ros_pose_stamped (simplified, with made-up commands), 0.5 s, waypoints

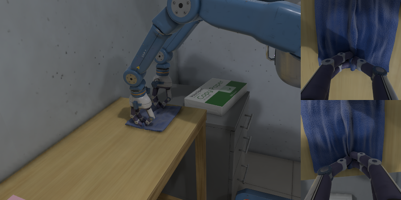R 632 -47 148, 6 16 -99, 100 -3 6, 0, tips 0 -8 145, 12 6 148, -12 9 144. L 634 119 147, 5 -16 -99, -100 2 -5, 0, tips 0 11 143, 12 -4 147, -12 -9 143. Camera 156 868 664, 46 -78 -42, -88 -46 -11
right_pose: {position: {x: 0.6324, y: -0.0468, z: 0.1484}, orientation: {x: -0.715, y: -0.694, z: -0.076, w: 0.035}}
right_gripper: {position: 0.0000}
right_thumb: {thumb_x: 0.0000, thumb_y: -0.0076, thumb_z: 0.1450}
right_index: {index_x: 0.0115, index_y: 0.0065, index_z: 0.1476}
right_middle: {middle_x: -0.0115, middle_y: 0.0091, middle_z: 0.1443}
left_pose: {position: {x: 0.6339, y: 0.1192, z: 0.1466}, orientation: {x: 0.697, y: -0.712, z: 0.075, w: 0.039}}
left_gripper: {position: 0.0000}
left_thumb: {thumb_x: 0.0000, thumb_y: 0.0106, thumb_z: 0.1434}
left_index: {index_x: 0.0115, index_y: -0.0038, index_z: 0.1466}
left_middle: {middle_x: -0.0115, middle_y: -0.0088, middle_z: 0.1427}

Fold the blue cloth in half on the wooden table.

right_pose: {position: {x: 0.6479, y: -0.0472, z: 0.1991}, orientation: {x: -0.717, y: -0.693, z: -0.065, w: 0.051}}
right_thumb: {thumb_x: 0.0000, thumb_y: 0.0145, thumb_z: 0.1327}
right_index: {index_x: 0.0115, index_y: -0.0142, index_z: 0.1368}
right_middle: {middle_x: -0.0115, middle_y: -0.0023, middle_z: 0.1388}
left_pose: {position: {x: 0.6495, y: 0.1199, z: 0.1989}, orientation: {x: 0.697, y: -0.712, z: 0.066, w: 0.053}}
left_thumb: {thumb_x: 0.0000, thumb_y: -0.0069, thumb_z: 0.1343}
left_index: {index_x: 0.0115, index_y: 0.0154, index_z: 0.1366}
left_middle: {middle_x: -0.0115, middle_y: -0.0027, middle_z: 0.1402}
